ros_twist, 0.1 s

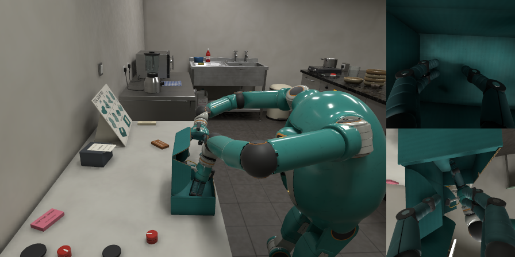R 496 -5 139, 12 87 -48, -99 14 0, 40, tips 0 -27 144, 12 30 147, -12 30 147. L 499 124 22, 33 8 -94, 5 -100 -7, 42, tips 0 30 145, 12 -29 147, -12 -29 147. Base. Camera 469 1003 636, 3 -93 -36, -100 -4 2

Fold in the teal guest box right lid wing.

right_twist: {linear: {x: 0.091, y: 0.100, z: 0.000}, angular: {x: 0.03, y: -0.02, z: -0.44}}
right_gripper: {position: 0.040}
right_thumb: {thumb_x: 0.000, thumb_y: 0.000, thumb_z: 0.000}
right_index: {index_x: 0.000, index_y: 0.000, index_z: 0.000}
right_middle: {middle_x: 0.000, middle_y: 0.000, middle_z: 0.000}
left_twist: {linear: {x: 0.000, y: 0.000, z: 0.000}, angular: {x: 0.00, y: 0.00, z: 0.00}}
left_gripper: {position: 0.057}
left_thumb: {thumb_x: 0.000, thumb_y: 0.000, thumb_z: 0.000}
left_index: {index_x: 0.000, index_y: 0.000, index_z: 0.000}
left_middle: {middle_x: 0.000, middle_y: -0.014, middle_z: 0.001}
cmd_vel: {linear: {x: 0.000, y: 0.000}, angular: {z: 0.00}}
